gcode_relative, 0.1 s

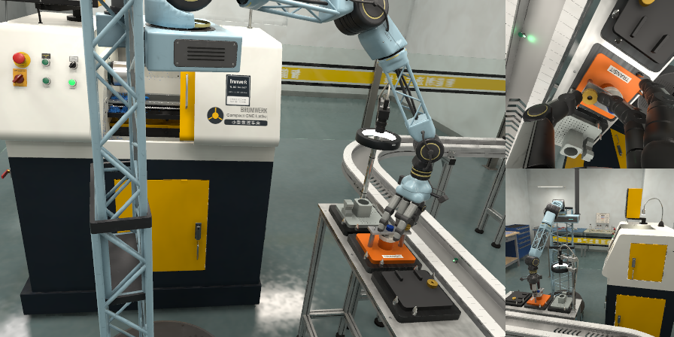R 812 -90 108, 1 0 -100, -96 -29 -1, 24, tips 0 -25 176, 30 94 176, 0 23 177, -30 95 176. Base. Camera -124 -1000 799, 34 84 -42, 94 -33 9

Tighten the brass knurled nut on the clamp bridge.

G91 G1 X0.0 Y0.0 Z0.0 A0.0 B0.0 C5.3 S10.9
M100 (thumb) 0.0 -4.0 1.0
M100 (middle) 0.0 5.5 1.5
